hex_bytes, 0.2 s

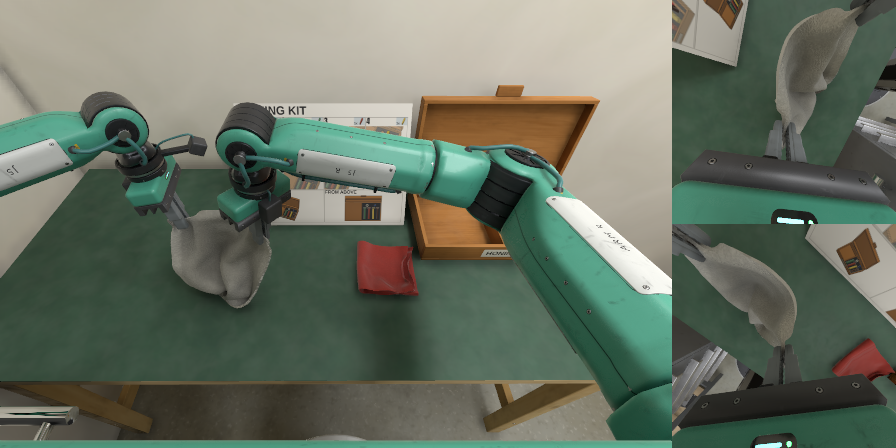R -137 449 367, -9 100 0, 65 6 76, 4. L -297 451 406, 10 100 -1, 13 -2 -99, 7. Base. Head 0 48. Camera 1431, 0 75 66, 100 0 0

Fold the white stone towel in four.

7B98F05D882D83A59FFFF8A980360D80F84F860EDF800800800800800
